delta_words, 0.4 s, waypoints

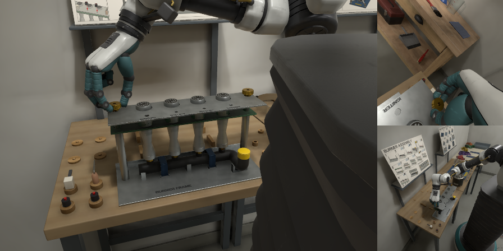R -154 199 519, 0 100 0, -82 0 -57, 18, tips 15 30 124, 24 63 125, 6 64 125, -10 41 63, -21 39 57. Base. Camera 393, -1 44 90, 100 2 0

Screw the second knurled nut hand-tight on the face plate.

R left 1 up 1 cw 48 close 15t501515496i498491497m500487495r500500496l500500497 B500500500
